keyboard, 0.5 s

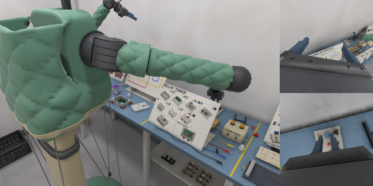R 581 763 1221, 31 89 34, 73 0 -69, 24. L -51 183 1526, 83 51 25, 23 9 -97, 110. Base. Camera 840, 0 49 87, 100 1 0

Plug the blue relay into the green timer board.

R> d7 f38 w7
